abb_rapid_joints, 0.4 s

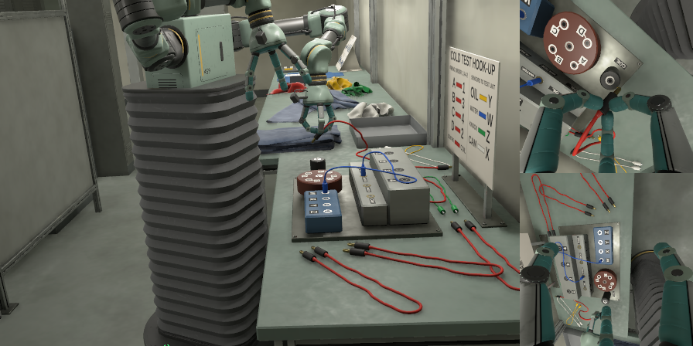R joints 121 56 -104 116 130 -106 -78, 475 -290 367, 25 -4 -97, -95 17 -26, 142, tips 0 -82 147, 71 41 147, -71 41 147. L joints 96 26 -110 116 104 -74 112, 433 52 164, 6 -15 -99, -100 -2 -6, 12, tips 0 13 130, 14 -6 131, -13 -6 132. Torso joints 455. Base. Camera 1059 -1486 561, -46 84 -29, 88 46 -8
T_ROB_R: MoveAbsJ [120.5,55.7,-103.7,116.1,129.8,-106.1,-77.5], vmax, fine, tool0;
T_ROB_R: g_MoveTo 142.1;
T_ROB_R: Set_thumb [0.0,-81.9,146.7];
T_ROB_R: Set_index [70.8,40.8,146.7];
T_ROB_R: Set_middle [-70.8,40.8,146.7];
T_ROB_L: MoveAbsJ [96.4,25.8,-110.4,115.6,104.5,-74.5,112.1], vmax, fine, tool0;
T_ROB_L: g_MoveTo 12.1;
T_ROB_L: Set_thumb [0.0,12.7,130.3];
T_ROB_L: Set_index [13.5,-6.1,131.4];
T_ROB_L: Set_middle [-13.5,-5.9,131.8];
Set_torso [455.2];
Set_base [0.0,0.0,0.0];

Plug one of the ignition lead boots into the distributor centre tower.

T_ROB_R: Set_thumb [0.0,-81.8,146.7];
T_ROB_R: Set_index [70.7,40.7,146.8];
T_ROB_R: Set_middle [-70.7,40.7,146.8];
T_ROB_L: MoveAbsJ [94.6,10.2,-114.4,119.1,75.0,-84.3,137.7], vmax, fine, tool0;
T_ROB_L: g_MoveTo 0.3;
T_ROB_L: Set_thumb [0.0,13.5,131.7];
T_ROB_L: Set_index [-1.3,-3.7,121.3];
T_ROB_L: Set_middle [2.6,-4.7,120.8];
Set_base [0.0,0.1,0.0];
